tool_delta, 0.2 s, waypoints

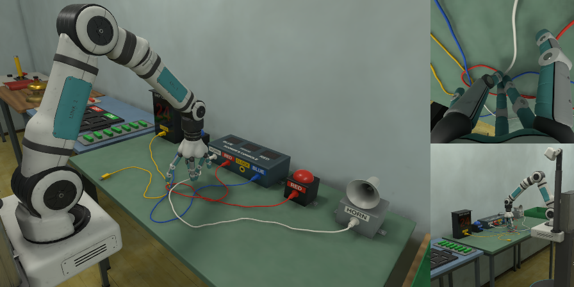R -71 535 906, 0 100 0, 57 0 -82, 1, tips 0 -10 150, 89 -29 145, 5 5 150, -6 5 151, -89 -29 145. Base. Camera 582, 1 41 91, 100 -2 0

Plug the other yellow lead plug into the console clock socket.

R500500506500500500514t500487497i517494490m508513498r493512498l487496492
